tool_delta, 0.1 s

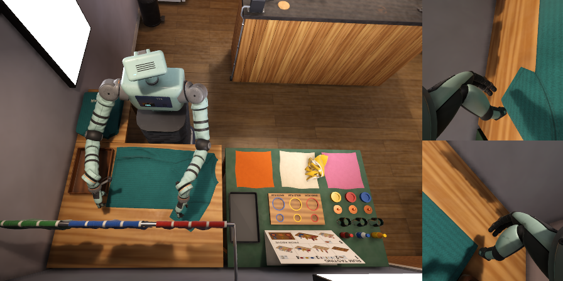R -554 1375 168, 0 100 4, -1 4 -100, 37, tips 13 14 104, 18 64 105, 3 64 105. L -95 1374 111, 31 94 -16, 55 -4 84, 38, tips 12 -14 104, 18 -64 105, 3 -65 105. Base. Camera 1495, 4 93 37, 100 -4 0

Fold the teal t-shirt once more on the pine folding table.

R500501522500500500501t500500500i500499500m500499500 L508499521499500500501t500500500i500500500m500500500 B500500500
